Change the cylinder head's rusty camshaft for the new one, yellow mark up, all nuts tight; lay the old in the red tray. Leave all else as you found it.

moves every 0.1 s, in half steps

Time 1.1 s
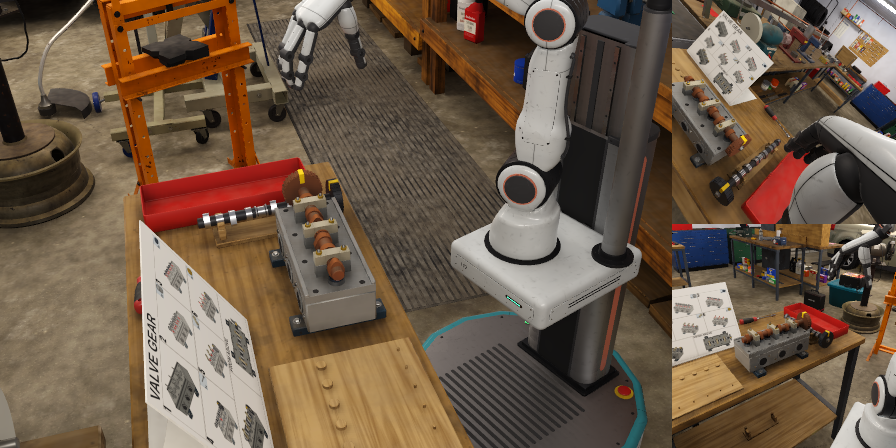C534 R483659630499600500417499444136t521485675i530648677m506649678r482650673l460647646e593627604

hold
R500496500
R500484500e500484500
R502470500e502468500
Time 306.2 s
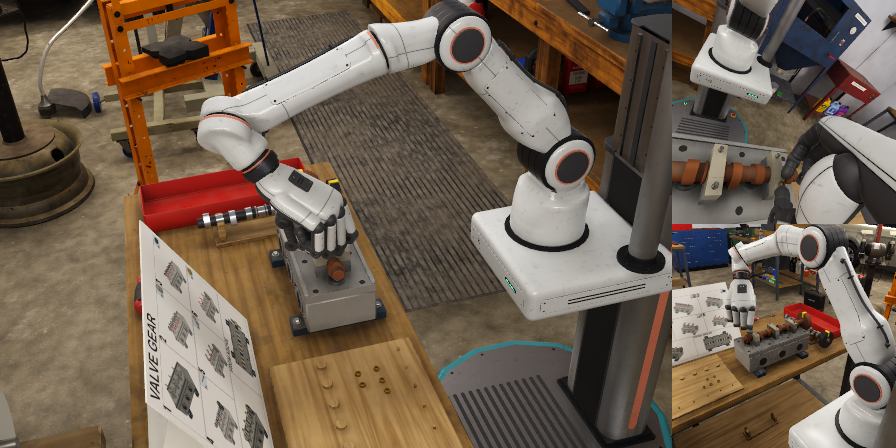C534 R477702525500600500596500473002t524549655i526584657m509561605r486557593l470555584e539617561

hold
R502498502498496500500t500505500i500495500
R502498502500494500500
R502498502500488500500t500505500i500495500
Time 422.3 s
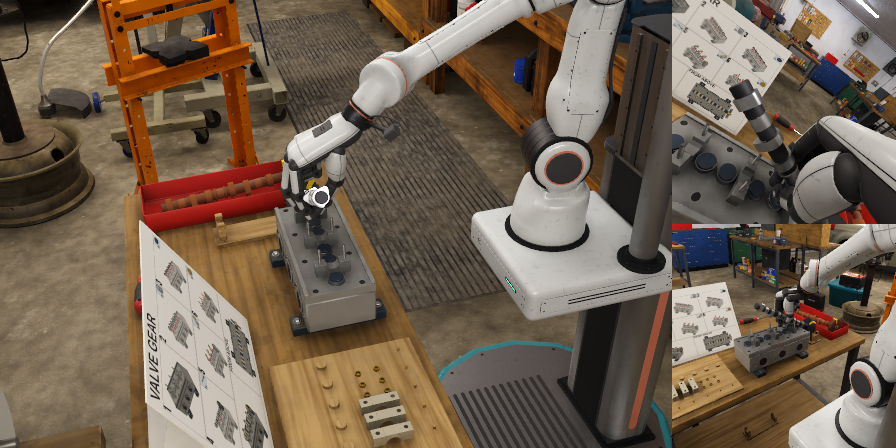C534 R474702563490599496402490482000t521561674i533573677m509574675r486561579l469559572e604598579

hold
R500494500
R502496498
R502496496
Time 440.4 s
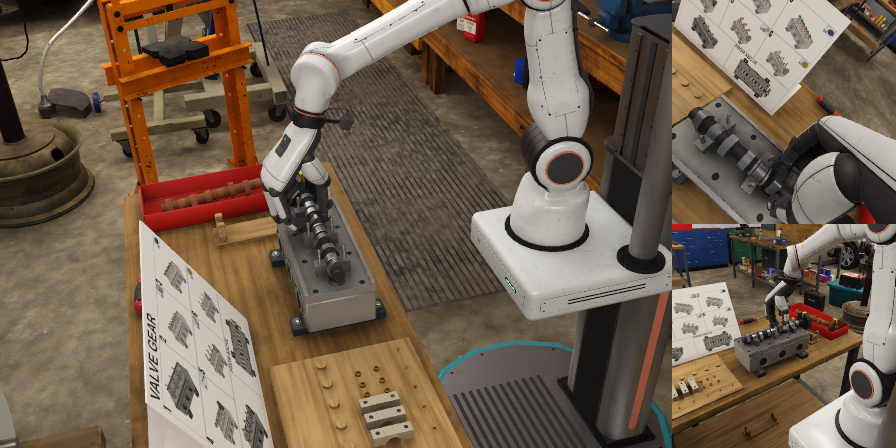C534 R473705559531595508413531462019t522546676i533590678m508583677r486561580l469560572e577598578

R502498502
Rt500509498i499495499m500496499
Rt499500500i500499500m499500500r500499500
Rt500499500i500501500m499501500
Rt500499500i500501500m500501500
Rt500498500i500502500m500502500
Rt500498500i500502500m500502500
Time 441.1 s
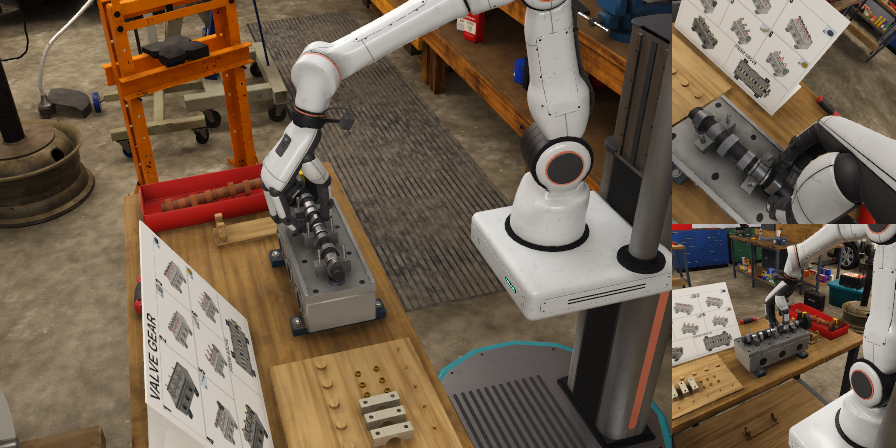C534 R473705559531595507413531462024t522543677i534593678m509586678r486560580l469560572e577598578

Rt500491500i500509500m500513500r500499505l501497503
Rt500487500i500513500m500517500l500498504
Ri500509500r501496507l501497508
Rt499494500i500503500r500499508l500500505
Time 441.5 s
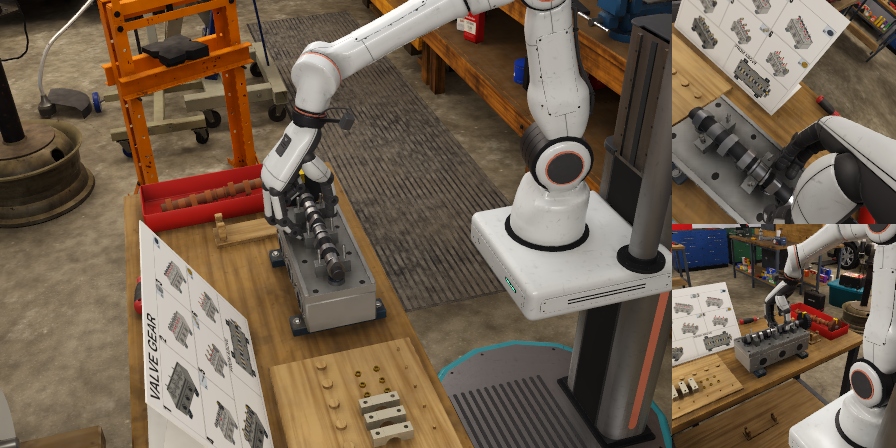C534 R474705559531595507413531462051t522531677i534604678m509602678r486557586l469556578e577598578

Rr500499506l501499503
Rr499501505l500500502
R502498500r500500503l500500502
Rr500500503l501500502
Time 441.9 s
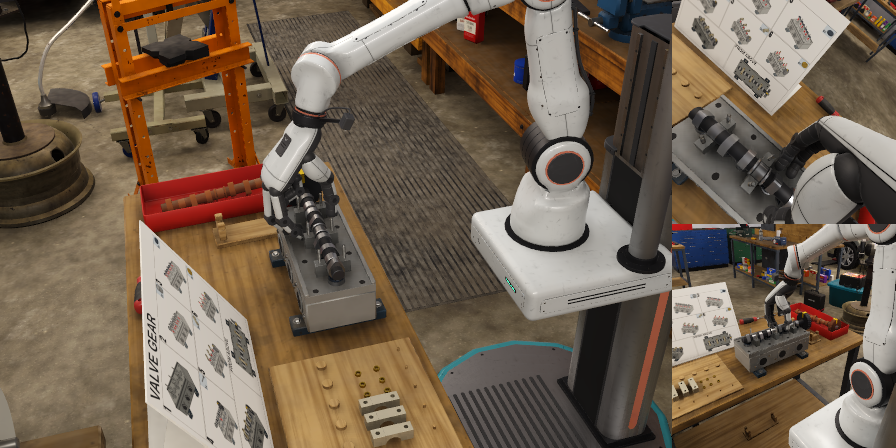C534 R474705559531595507413531462052t521530677i534603678m509603678r486557593l469556582e577598578

R502496500l501500502
Rl501500502
R502496502l500499502
R502496502
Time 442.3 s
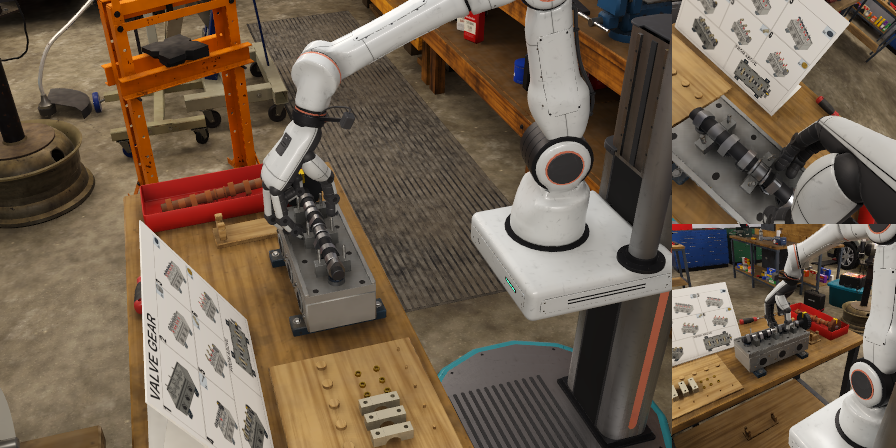C534 R474705559531595507413531462052t521530677i534603678m509603678r486557594l469556584e577598578

R500492502
R500486500
R502476500498500506500l501500500
R506462502496498514500
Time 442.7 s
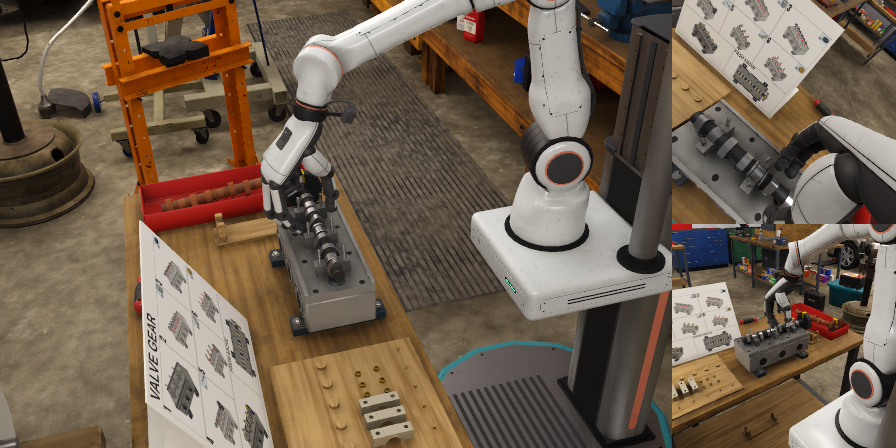C534 R473701559528596506412528462052t521530677i534603678m509603678r486557594l470555584e579598578

R508452504496498522500
R510452502494500528500
R510456502492500530500
R510458504492500528500
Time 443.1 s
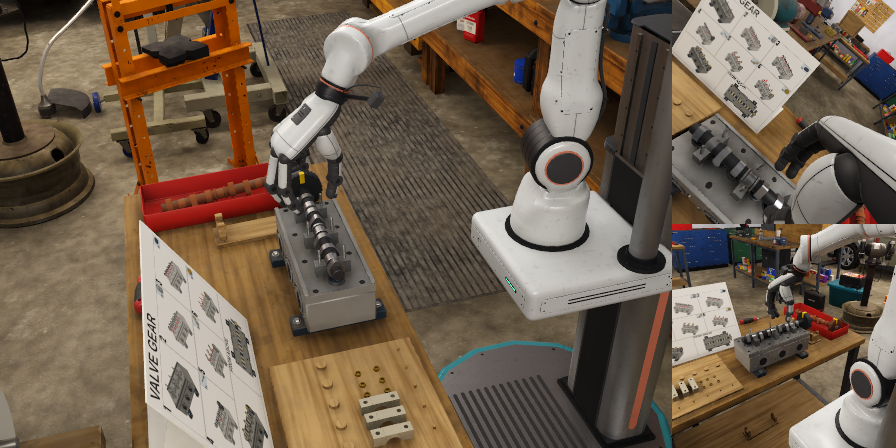C534 R474691559507600502409507460052t521530677i534603678m509603678r486557594l470555584e595597579

R506468504494500522500
hold
hold
R500502502
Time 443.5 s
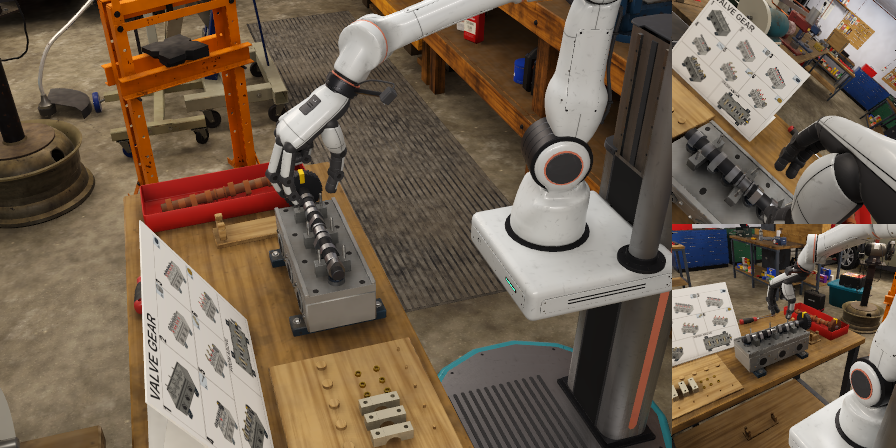C534 R474689560500600500408500460052t521530677i534603678m509603678r486557594l470555584e602597579

hold
Rt500499500i500502500m500499500
Rt500489502i498513502m499488495
Rt500473502i495525502m498470471
Rt501466501i493533500m500461444
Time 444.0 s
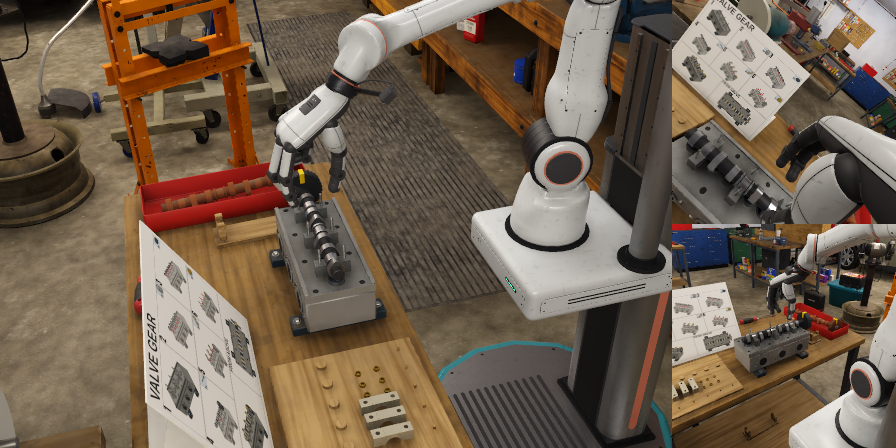C534 R474689560500600500408500460062t521519679i532616681m507589669r486557594l470555584e602597579

Rt501467497i492528497m502473437
Rt500479496i492518496m502490459
Rt500489497i495511497m501498487
Rm500500496
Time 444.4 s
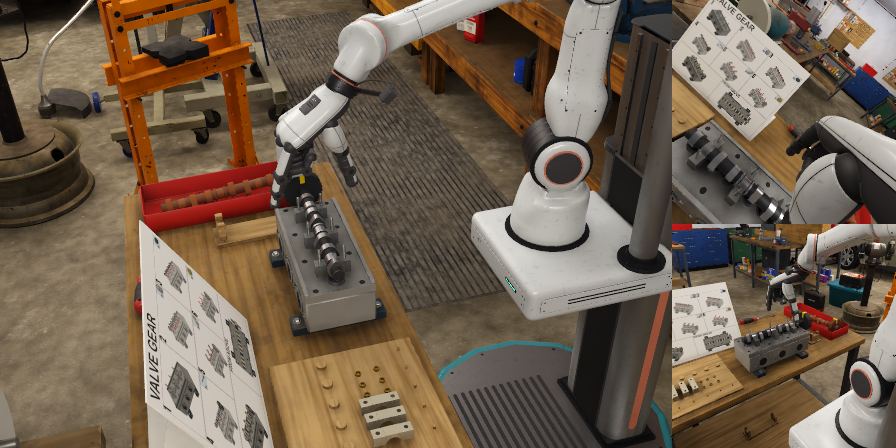C534 R474689560500600500408500460096t521486676i522646677m509562608r486557594l470555584e602597579

hold
hold
hold
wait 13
R512500464t500507501i500491502
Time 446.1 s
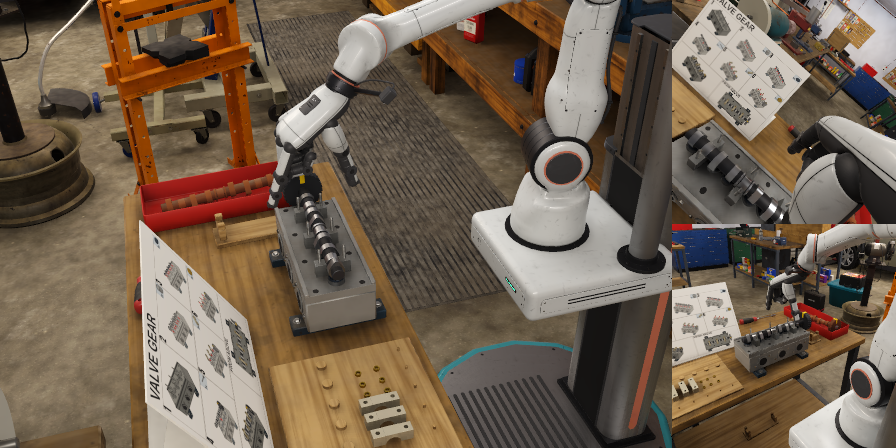C534 R474689560500600500408500460099t522484675i522649676m509562606r486557594l470555584e602597579

R522500426498502500500t500513501i500486502
R528500406500504502500t500516501i500483501
R528500400500504502500t500513500i500488500
R530500396498504500500t500513500i500488500
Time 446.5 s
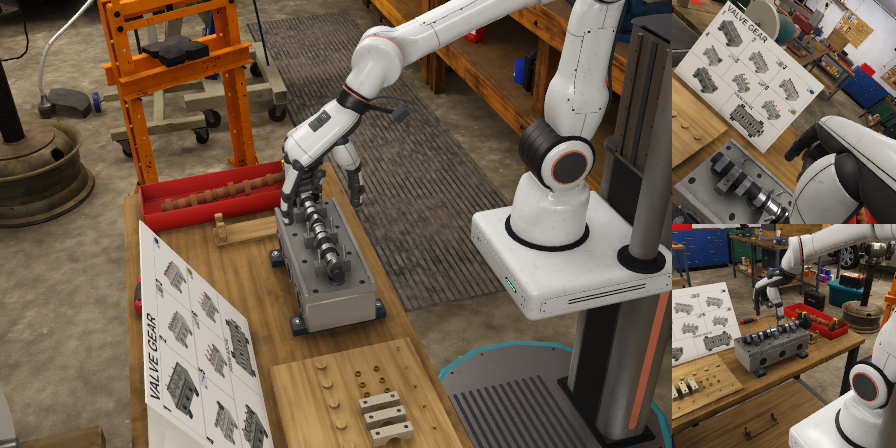C534 R480689541500600501407500463074t522501676i522630678m509562606r486557594l470555584e605598582

R530500398498504500500t500514500i500487500
R530500398t500503500i500499500
R530502396498502500500t500509500i500493500m500500498r500500498l500500499
R530504398498504498500t500501500i500497500m500500499r500500499l500500501
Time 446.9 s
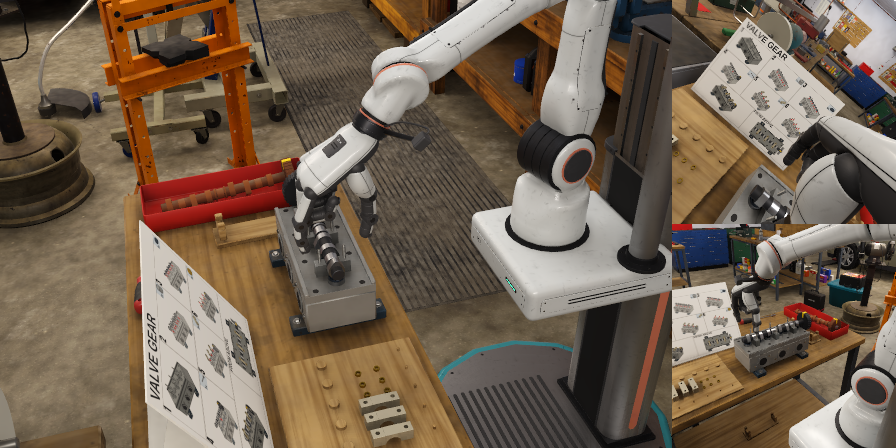C534 R486689518500600501406500465060t522511677i522623678m509562606r486557594l470555584e601597584

R530508398496504498500t500504500r499500500l500500501
R528518402496504500500t500504500i500496500r500500501l500500501
R528532404498504500500t500515499i500487499m500500497r500501497l501501497
R528542406498504500500t500501500i500498500m500500501r501500500l501500500
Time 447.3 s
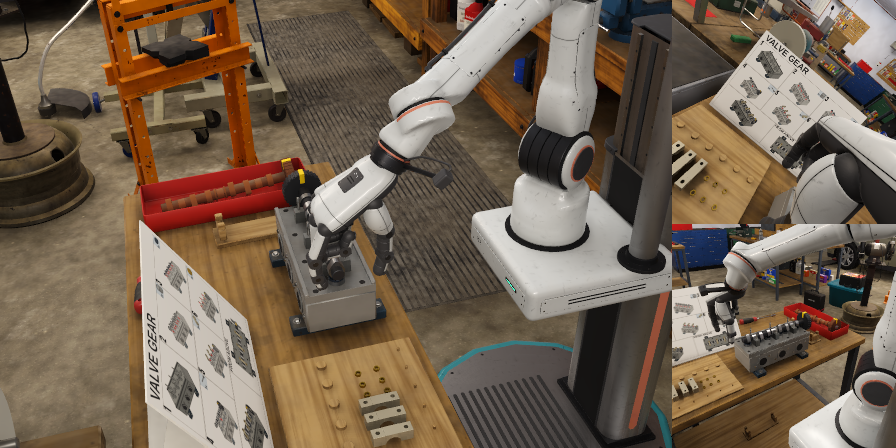C534 R492693496500600501405500468047t522519676i522613678m509562604r486557593l469556584e593597579

R528546406t499498500i499502500m500500501r500500501
R528546408496504500500
R528546410i500503500
R526546410498504500500
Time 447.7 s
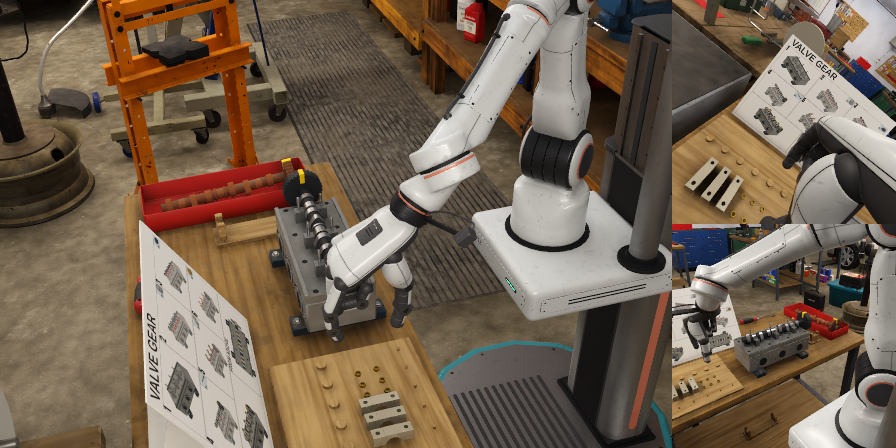C534 R498704475500600501404500471050t521517676i521615678m509562605r486557594l470555585e584598566

R526546410498504500500
R526546410498504500500
R526548416
R518550440496502500500
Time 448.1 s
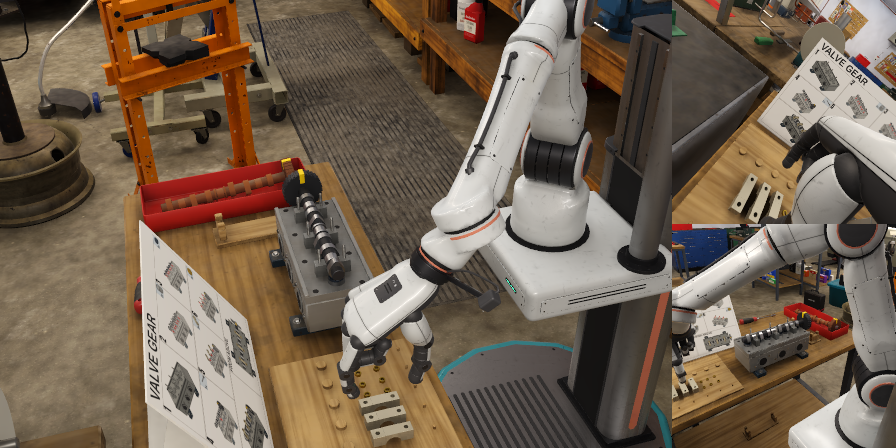C534 R504714456500600501403501474050t521517676i521616678m509562605r486557594l470555585e577603550

R510548466
R504530488
R502508500498500500500
hold
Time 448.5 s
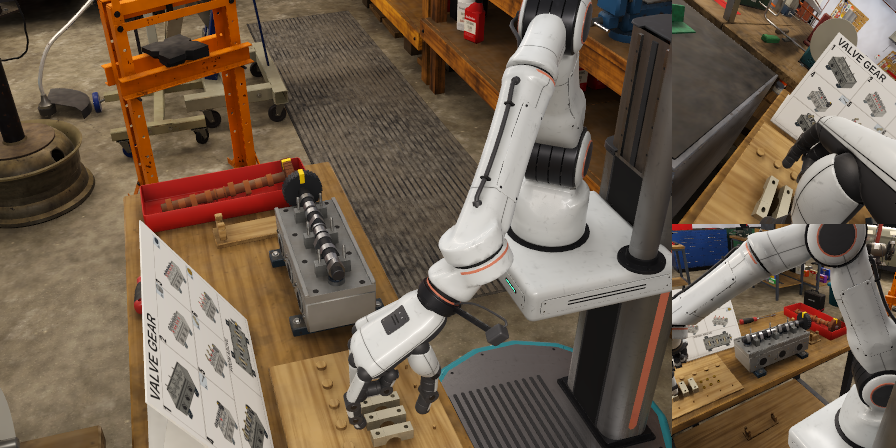C534 R505722450500600500403500475050t521517676i521616678m509562605r486557594l470555585e576606544

hold
hold
hold
R498498502
R498498504
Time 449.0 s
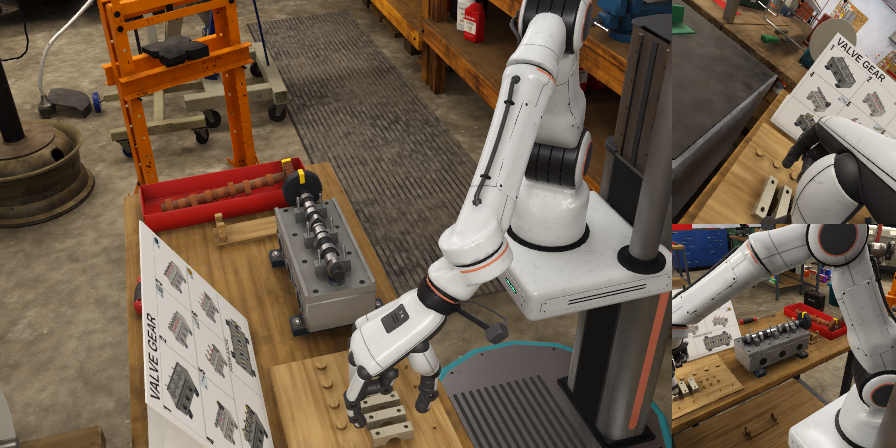C534 R505721451500600500403500475050t521517676i521616678m509562605r486557594l470555585e576606544

hold
hold
hold
R502518500
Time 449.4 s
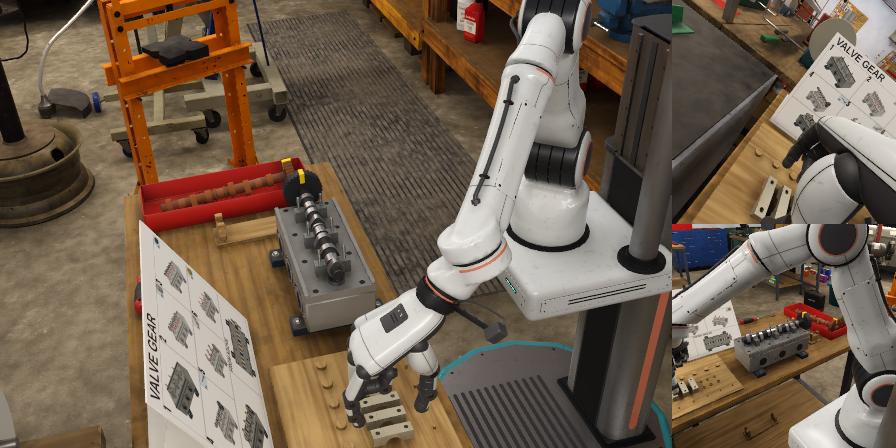C534 R505722451500600500403500475051t521517676i521616678m509562605r486557594l470555585e576606544

R502536500
R502538500
R502528502
R502522502
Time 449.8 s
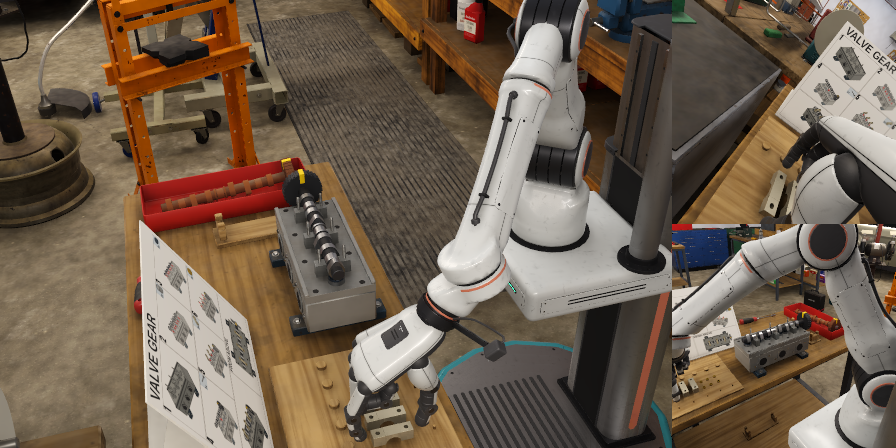C534 R505729450500600500403500475051t521517676i521616678m509562605r486557594l470555585e574608541

R502516502
R500508502
hold
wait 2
Rt500506500i500495500
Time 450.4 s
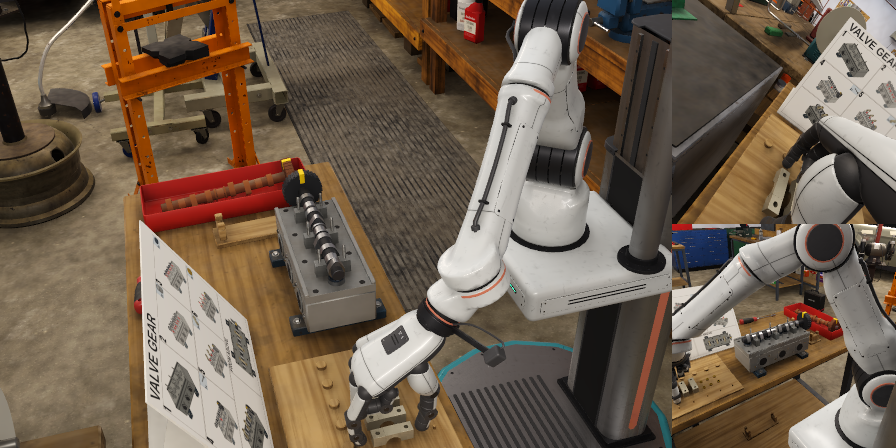C534 R505731450500600500403500475051t521517676i521616678m509562605r486557594l470555585e573608540

R502498502
Ri500495500
Rt500504500i500495500
Rt500504500i500495500
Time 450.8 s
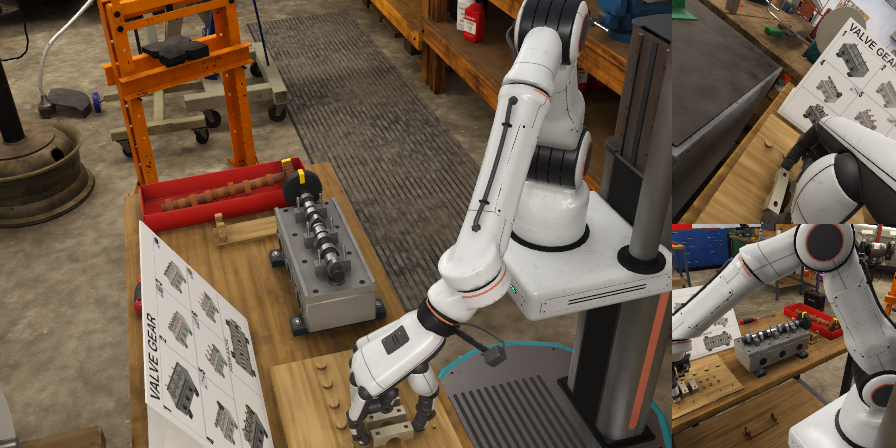C534 R505731450500600500403500475042t521523676i522610678m509562605r486557594l470555585e573608540

Ri500495500
Rt500499500i500499500
Rt500505499i500495499m500500499r500500499l500500499
Rt501511499i501489499m500499495r500500496l500500496
Rt501516498i501486498l501500496
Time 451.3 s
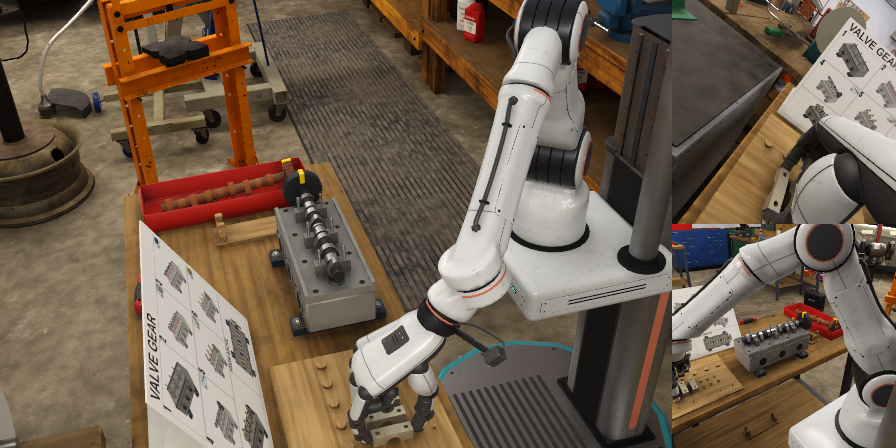C534 R505731450500600500403500475037t521525676i521607678m509562602r486557592l470556583e573608540

R500488502m500500495r500500496l501501496
R500474502t501516498i501484498m500500495r500500496l501501496
R498454512r500500496
R492436532m500500496r500501496l501501497
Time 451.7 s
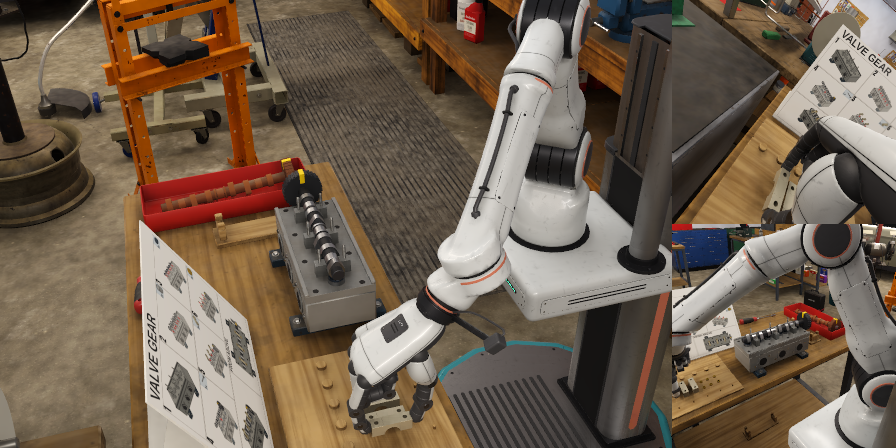C534 R505725452500600500403500475037t521526677i521606678m509561597r486557587l470557578e575607543

R486428556i502484497m500500496r500501496l500501497
R480432576
R476436588m500500496r499501496l500501497
R476440590
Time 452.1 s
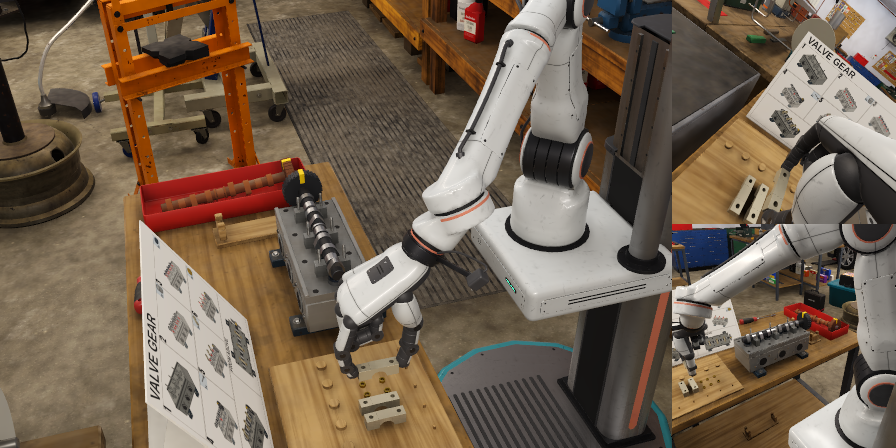C534 R500710468500600499403500475037t521525677i521606678m509562592r486558582l470558575e580600558

R476440590m500501497r499501497l500501497
R474438590
R474440590m500502498r500502498l500501499
R474440590
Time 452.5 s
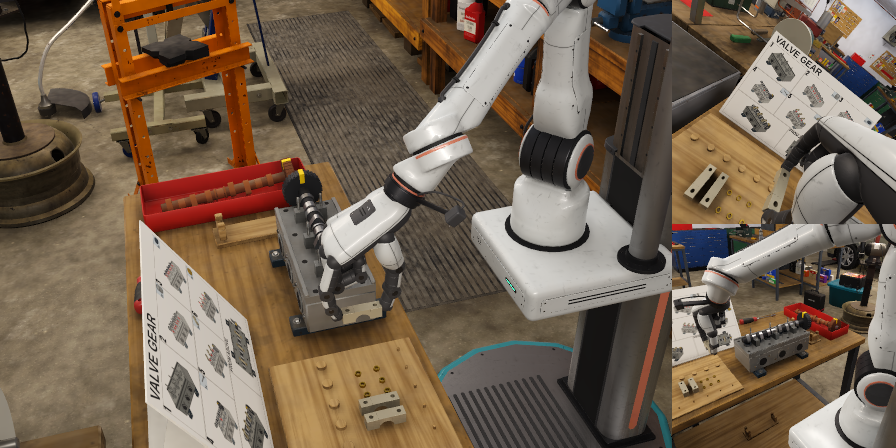C534 R494697488500600499403500475038t521525677i521606678m509563589r486559580l469559572e588597573

R476442592
R474450594
R472464600
R470480604
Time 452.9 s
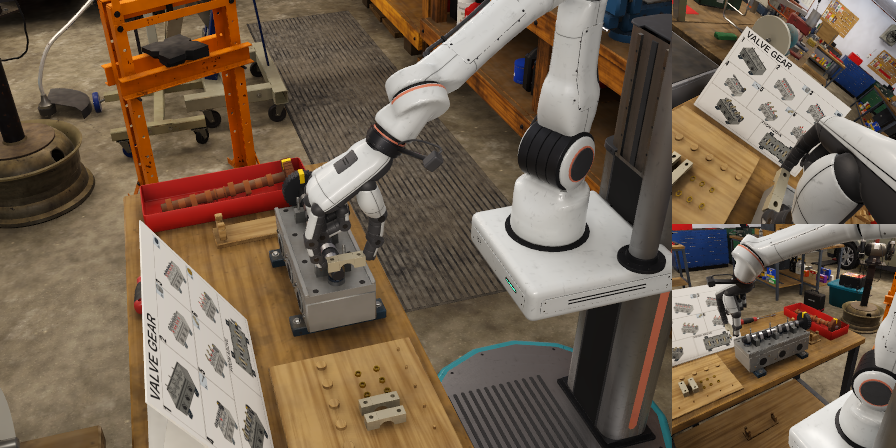C534 R489688506500600499403500475038t521525677i521606678m509564589r486560580l469559572e597597582

R470494606
R470498608
R472500606
R470498606
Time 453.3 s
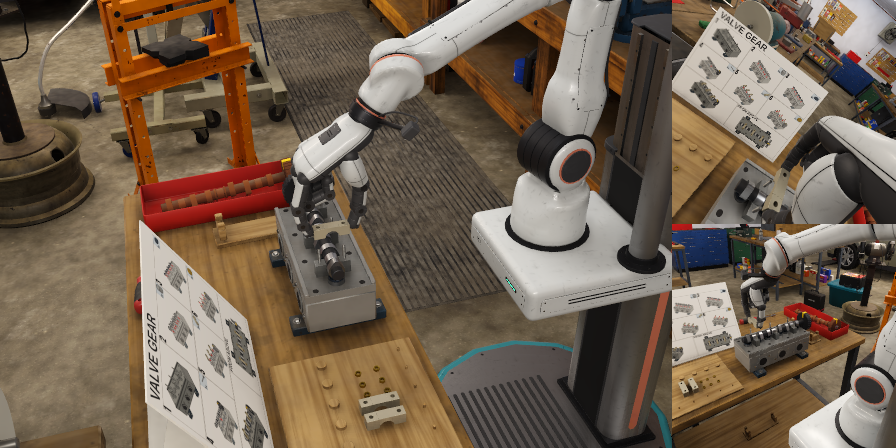C534 R482688531500600499403500474038t521525677i521606678m509564589r486560580l469559572e604598584

R470500602
R474504592
R482514568
R490526540
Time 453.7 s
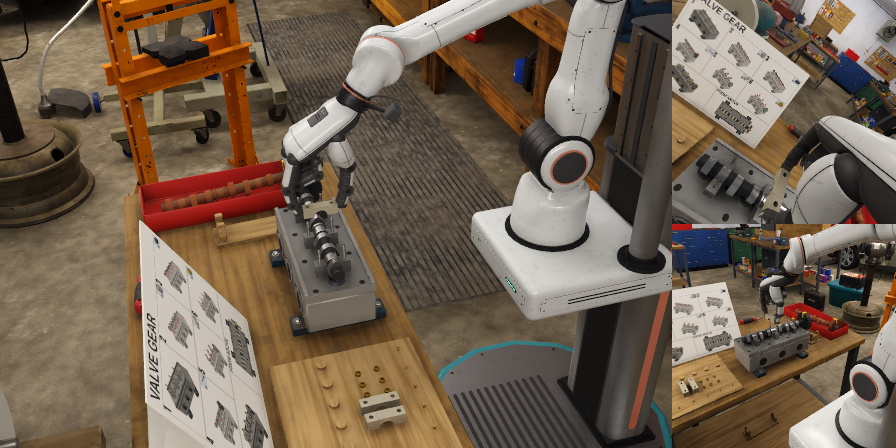C534 R477690549500600499403500475038t521525677i521606678m509564589r486560580l469559572e605598581

R496524516
R498512504
hold
hold
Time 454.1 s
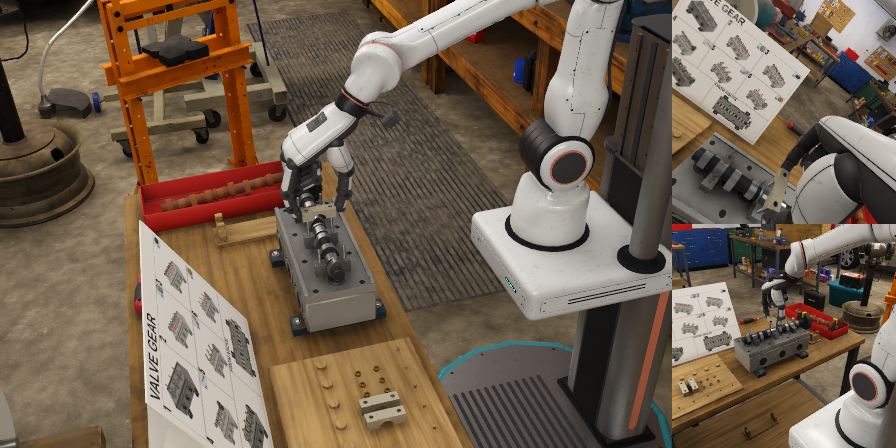C534 R477692550500600500403500475038t521525677i521606678m509564589r486560580l469559572e604597581

hold
hold
hold
R502500500
R502500498t500516498r500501499
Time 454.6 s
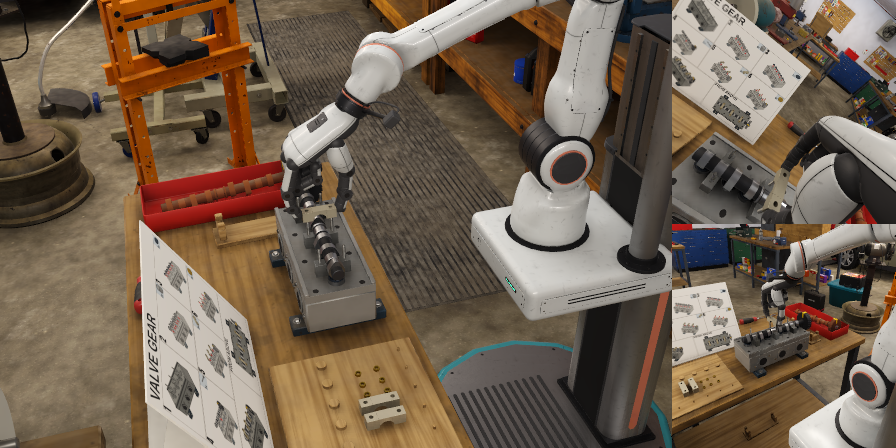C534 R477692550500600500403500475038t521525677i521606678m509564589r486560580l469559572e604598581

hold
hold
hold
R500502502
R502506502
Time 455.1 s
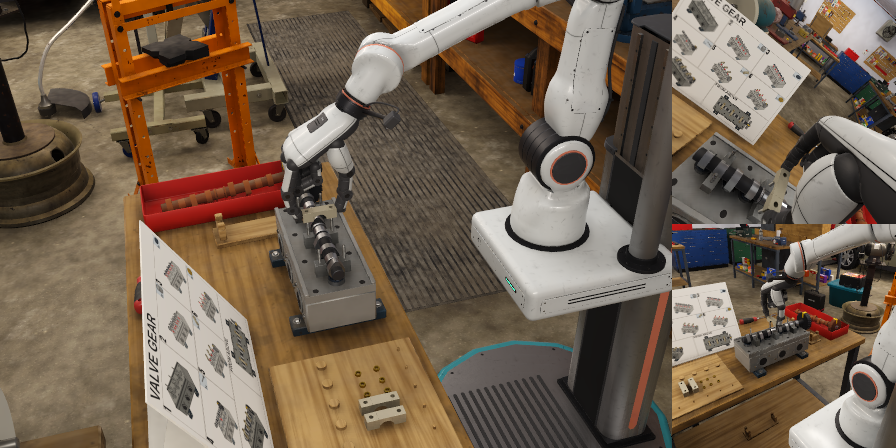C534 R477693550500600500403500475038t520525677i521606678m509564589r486561579l469559572e604598581

R502510502
R500510500
R500510500
R502510500
